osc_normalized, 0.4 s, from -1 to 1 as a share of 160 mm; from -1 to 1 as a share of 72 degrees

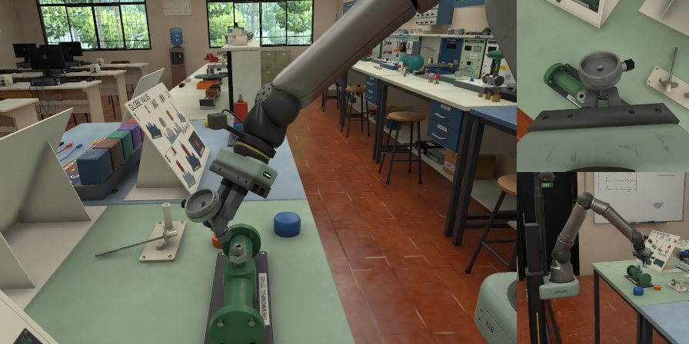R 567 -114 134, 49 37 -79, 62 -79 1, 15. Camera 499 429 428, -1 -93 -36, -100 2 -2

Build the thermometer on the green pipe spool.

[-0.109, 0.096, 0.130, 0.142, -0.124, 0.251, 0.88]
